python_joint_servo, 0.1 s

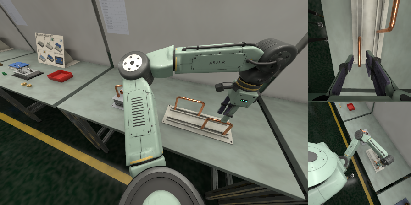R joints -27 114 72 111 -119 -97 11, 560 -240 148, -1 0 -100, 98 -20 0, 34. Torso joints 619. Base. Camera 237 13 492, 71 11 -70, 16 -99 0
arm.servo_j([-0.463, 1.985, 1.253, 1.938, -2.079, -1.692, 0.195])
arm.gripper.move(0.034)
torso.move(0.619)
base.move(0.000, 0.000, 0.000)

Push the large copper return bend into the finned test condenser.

arm.servo_j([-0.464, 1.956, 1.281, 1.971, -2.045, -1.667, 0.182])
